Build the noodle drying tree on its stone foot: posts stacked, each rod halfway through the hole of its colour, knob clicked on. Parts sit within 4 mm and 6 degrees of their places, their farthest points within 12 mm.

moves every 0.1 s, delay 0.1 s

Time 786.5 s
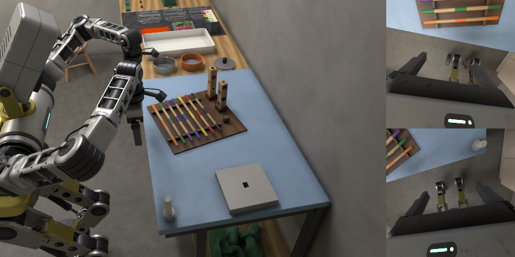C542 R457683451500600500516500401110e438639382 L445698529500600500516500401110e390655575

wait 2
R498500502501500501500
R496501505503501503500
R494502509506501505500e500501498
R491502512508502506500e499500497
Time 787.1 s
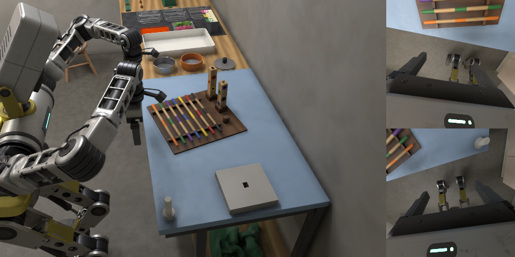C542 R455683452497600503515503401110e438639382 L445698529500600500516500401110e390655575

R488500516510503508500e499500497
R486499520512504510500e500502497
R485497523514505512500e500503496
R483494525516507514500e500503495
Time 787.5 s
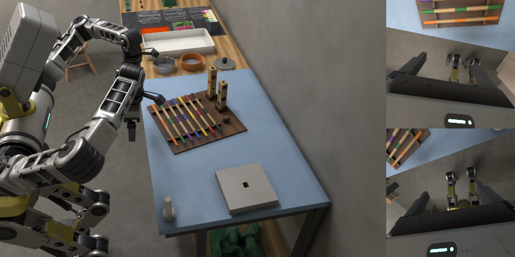C542 R450683459485597519509520402110e438639381 L445698529500600500516500401110e390655575

R483489528518509516500e500503494
R484484531520511518500e500504493
R486479532521513520500e500505493
R490473532521515522500e500505493
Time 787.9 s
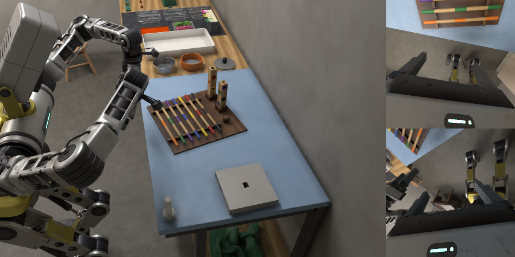C542 R443678472467582546487545412110e438641379 L445698529500600500516500401110e390655575

R497468532522517524500e500504493
R505463530522520526500e500505492
R514459527521523528500e500506491
R525458523521526530500e500506491
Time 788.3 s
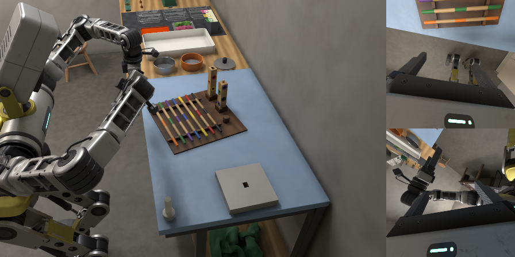C542 R443663485460549578447557437110e438643376 L445698529500600500516500401110e390655575

R536460517520528531500e499506490
R547465509518530533500e499507490
R558471501517532536500e499507490
R566481492515533538500e498506491
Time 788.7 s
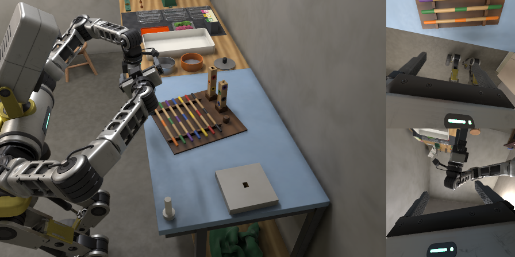C542 R459647491484511598407532482110e437645372 L445698529500600500516500401110e390655575

R571495483512534539500e498507490
R572510475510534540500e498507490
R568525467508534542500
R561540460505534543500
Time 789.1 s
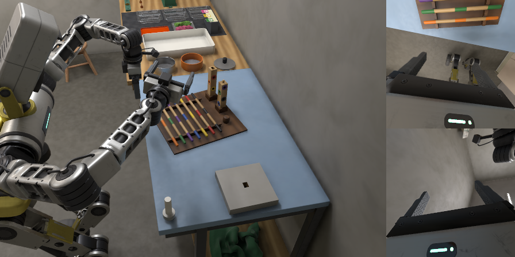C542 R489647483532499595408474531110e437647368 L445698529500600500516500401110e390655575

R552551454503534543500e498507490
R544556446501534542500e497507490
R534556438499532541500e495506488
R523550433498531539500e493504487
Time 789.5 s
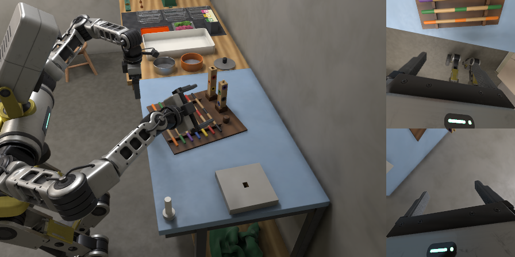C542 R510669463566529569464431563110e436650364 L445698529500600500516500401110e390655575

R509543434497528536500e493502488
R497538438497524535500
R486533443497521535500
R476528450498517534500
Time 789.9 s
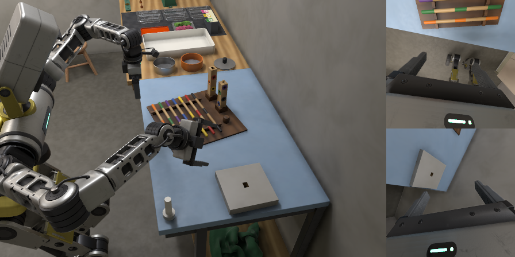C542 R513687435562567542529431567110e433652358 L445698529500600500516500401110e390655575

R468522458499513533500
R463516465501510532500
R460510472502507530500
R459505477502504528500e494501493
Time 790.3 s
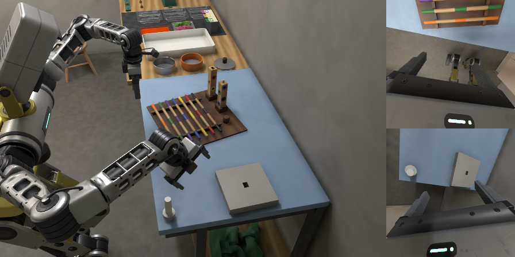C542 R500695418530589533568456558110e429653353 L445698529500600500516500401110e390655575

R460500481503501526500e494500494
R463496485504500524500e494501494
R466493487504499521500e496502495
R469491489504498518500e496502495
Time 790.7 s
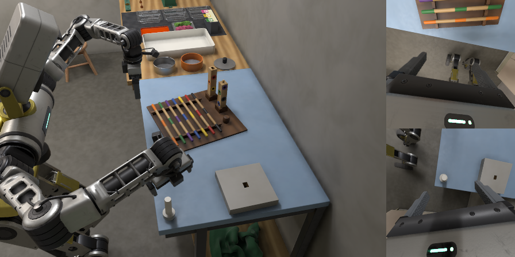C542 R483695410497593537581481555110e426654350 L445698529500600500516500401110e390655575

R473490491504497516500e496501496
R477490492504497513500
R482491493503497510500
R486493494503498508500
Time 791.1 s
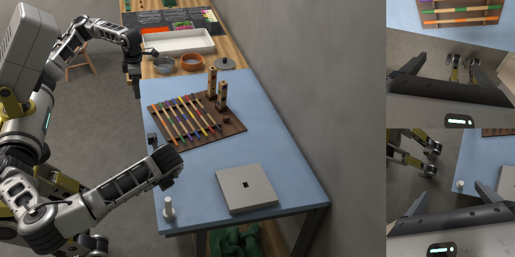C542 R472691406476588541582495558110e424655348 L445698529500600500516500401110e390655575

R490495496502498506500
R494497498501499504500
hold
hold
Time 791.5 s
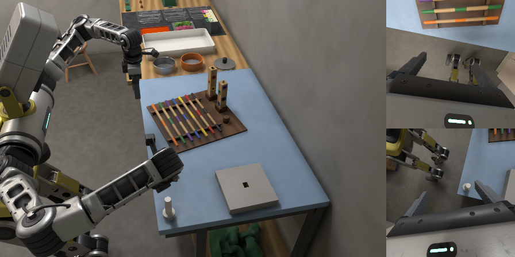C542 R468689405469585543581500559110e424656347 L445698529500600500516500401110e390655575

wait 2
L500500497499499500500
L500501493496498500500
L500502487493496500500
L500503482490493500500
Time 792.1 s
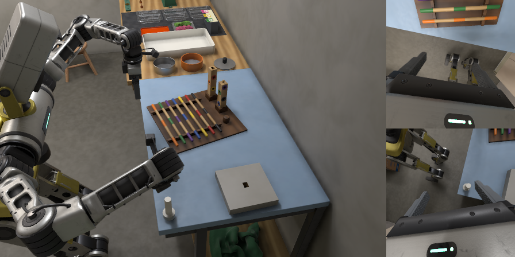C542 R468689405468585543581500559110e424656347 L445698528500600498517498401110e390655575

L500502477486491501500e498501501
L500500471483489502500e498501501
L500497467481486503500e498503502
L500495463478483505500e497504503
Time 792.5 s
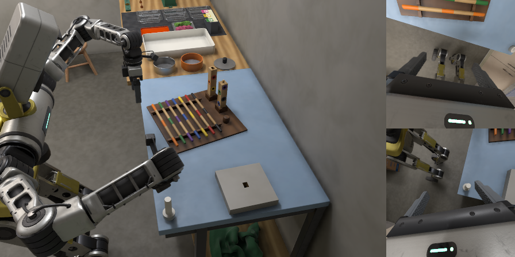C542 R468689405468585543581500559110e424656347 L445699518500598479529480407110e390656575

L501491460475481507500e497504503
L503485458472478509500e497505503
L505479458470475512500e496505503
L507473460468473516500e496506503
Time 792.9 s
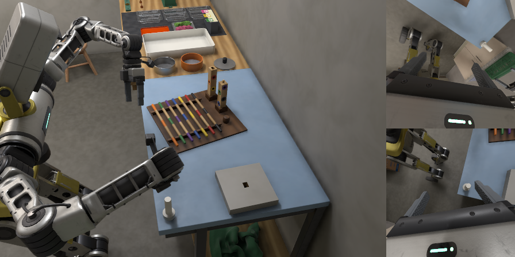C542 R469689405468585543581500559110e424656347 L446695502502584447556455431110e389658576

L512467464466472520500e496508504
L517463470465470524500e496507504
L523460478463468528500e495506504
L529460488462467531500
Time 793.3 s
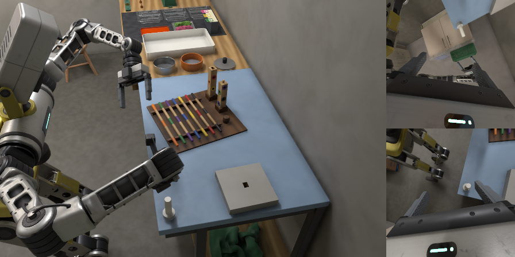C542 R469689405468585543581500559110e424656347 L451682486513552416588454485110e388660577

L534462499461467535500
L539467510460468537500
L543473521458468539500
L545480533457468540500
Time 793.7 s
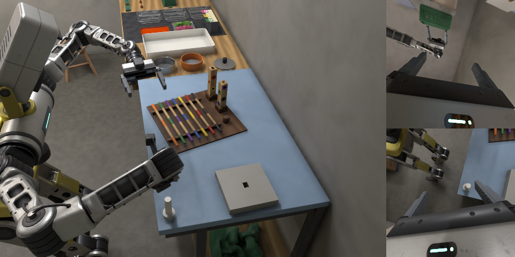C542 R468689405468585543581500559110e424656347 L465666485541513410590510542110e386664579

L544486543456468540500
L541491550455468540500
L535496555453469538500
L528501558452469536500
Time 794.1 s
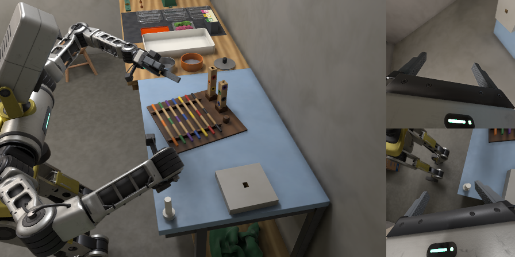C542 R469689405468585543581500559110e424656347 L483660502577496436539582542110e383665580

L519509559452470534500
L510516555454470532500
L502524550456471530500
L494528543458472528500
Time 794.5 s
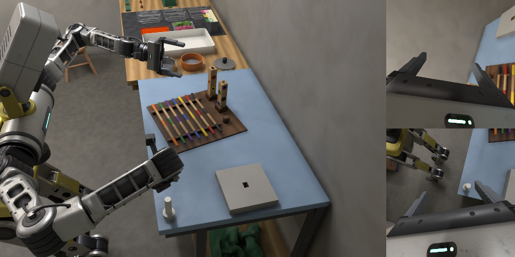C542 R468689405468585543581500559110e424656347 L492663526596509475485597480110e380667581

L487531537461473527500
L482532530465474525500
L478532524469475524500
L474530518473476522500
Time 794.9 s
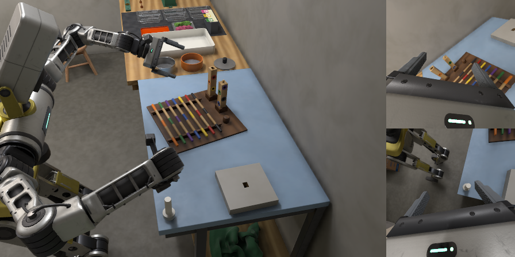C542 R468689405468585543581500559110e424656347 L487676542592540499474558423110e377668582

L473526513476478520500
L473522509480481518500
L474519506483484517500
L476516504487486515500
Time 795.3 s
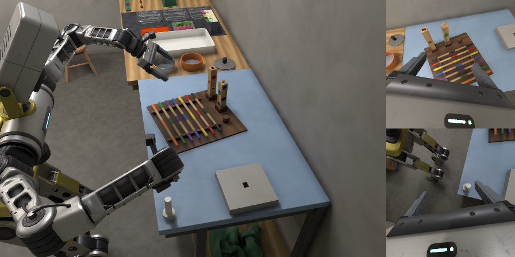C542 R469689405468585543581500559110e424656347 L475687548575566506491520402110e375668583

L480512503490488512500
L484508501492490509500
L488506501494493507500
L492504500497496504500
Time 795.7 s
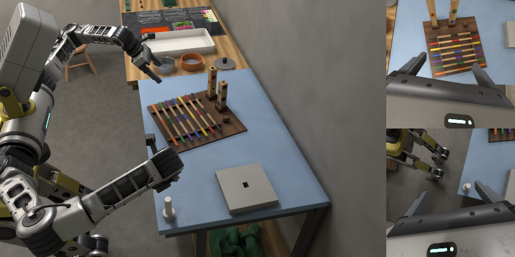C542 R469689405468585543581500559110e424656347 L466693549560579507507503400110e374668583

hold
L499500500500500501500
hold
hold
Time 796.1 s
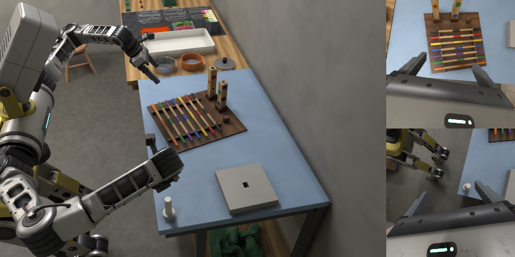C542 R468689405468585543581500559110e424656347 L464694549557582506511500401110e374668583

hold
B500500495
B500500484
B500500469
R500500499 L501500499 B500500455
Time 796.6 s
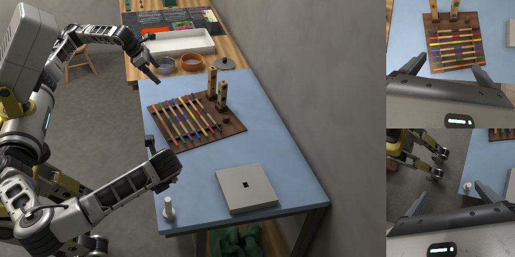C542 R468689403469585543582500558110e422656346 L466694547557582505509500400110e377668583

L501500498 B500500443
R499500499 B500500434
R499500499 B500500428
B500500426
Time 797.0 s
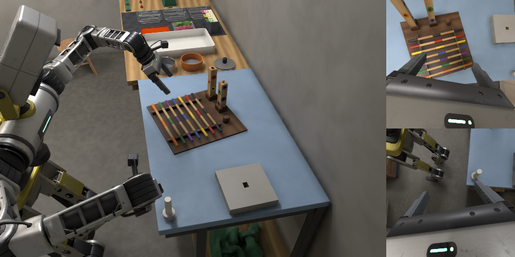C542 R458689386476585548590500544110e404656337 L480694528557582496493500400110e397668578

L500500500 B500500426
B500500430
B500500437
B500500447
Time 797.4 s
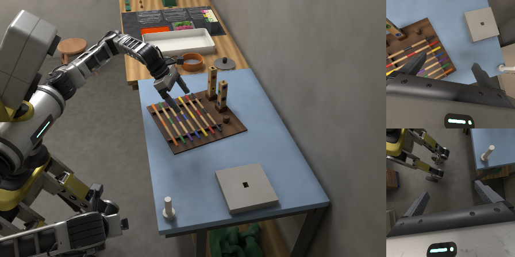C542 R441689365487585552597500524110e377656329 L493694500555582484472500404110e423668566

B500500460
L500500501 B500500474
R501500501 B500500488
L500500502 B505500494
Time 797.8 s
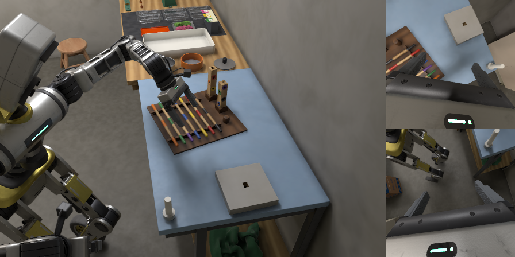C542 R429689355494585553599500511110e361656327 L498694482552582477460500408110e437668556

R501500501 B516500491
B529500482
B541499474
L501501498 B551498468
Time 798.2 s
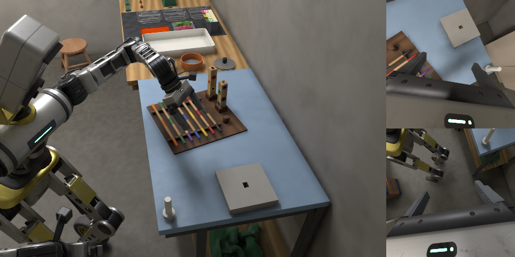C542 R431689351496585553600500508110e363656325 L504693476552582475457500410110e445668552

R500501499 B558498463
B563498459
B565498458
B565497458
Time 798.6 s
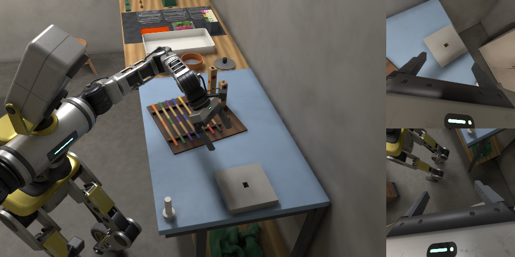C542 R442689334501585553600500497110e371656315 L527694450549582470448500415110e477668532

B563497459
B558498462
B551499467
B541499474
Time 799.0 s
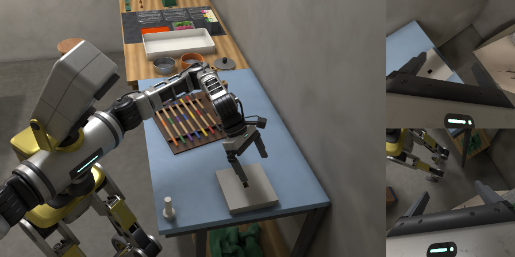C542 R451689313508585553599500485110e378656303 L550694418545582465438500422110e510668505

L499499501 B530499481
B518499488
R500499501 L499499502 B507500496
B500500505
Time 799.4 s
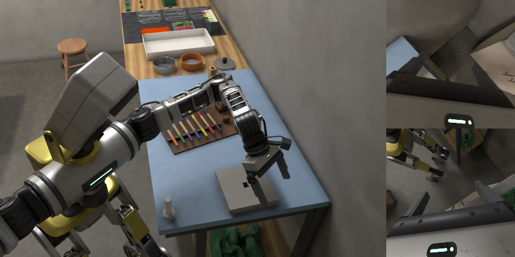C542 R455689301511585552598500479110e382656297 L560694401542582462433500426110e525668490

B499500514
B501500523
R501500500 L501500500 B502500532
B502500540
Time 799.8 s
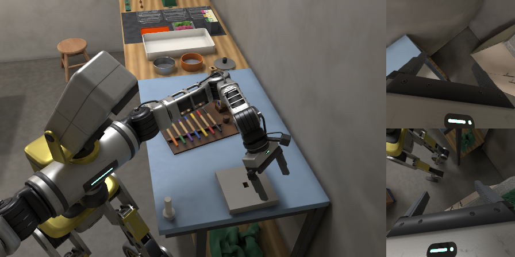C542 R459689303509585552599500483110e387656295 L561693406544582463436500423110e523668494

L500500501 B502500548
L500500501 B503500555
R501500500 B503500562
B503500567
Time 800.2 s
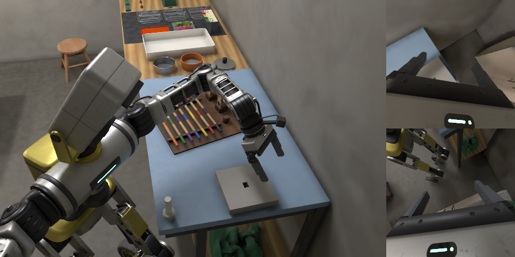C542 R476689310502585553600500496110e405656292 L562693426549582470447500415110e512668508

R500500501500499500500 B503501572
L499500501 B503501576
B503500580
B503500583
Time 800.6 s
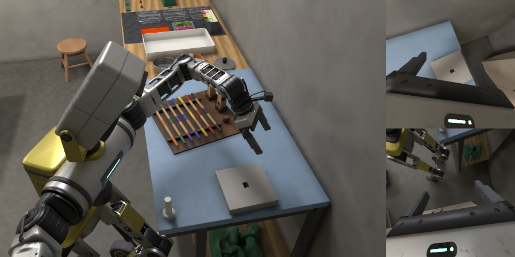C542 R498689324490585552598500518110e433656292 L558694456554582481466500406110e492668525

R500500500 B503500584
B503500584
B503500583
B504500582
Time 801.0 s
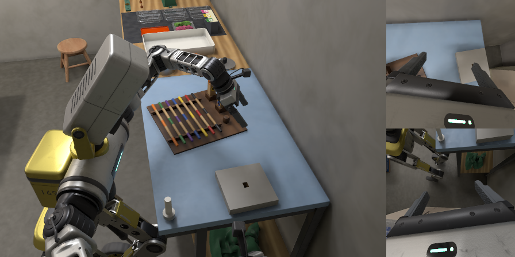C542 R520689346477585548591500542110e465656299 L546694488557582494490500401110e464668540

B504500579
B503501576
B502501572
L500500500 B502500567
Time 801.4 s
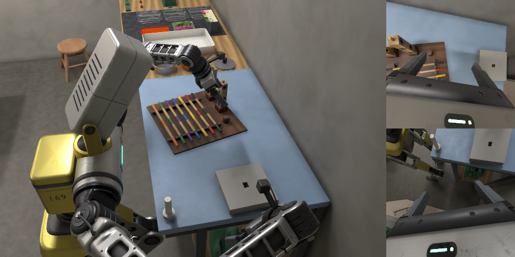C542 R535689372467585541578500562110e493656313 L527694516557582508513500401110e436668547

B503500560
B503500553
B502500546
R500500499 B501500539
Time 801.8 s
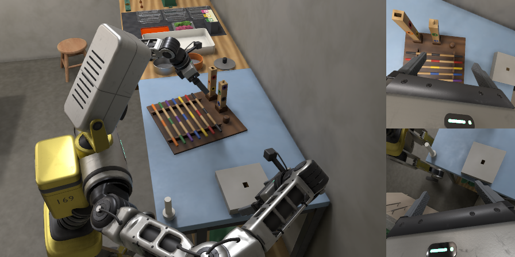C542 R543689394460585535566500575110e511656328 L508694534554582518531500405110e413668548

L501500499 B501500531
B501500522
B501500513
R500500499500501500500 L501500499
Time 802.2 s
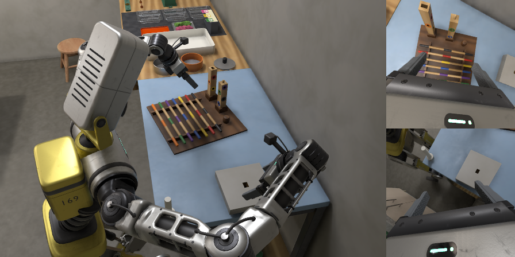C542 R545689405457585531558500581110e520656337 L497694542552582523540500409110e401668546

hold
R500500499
hold
hold
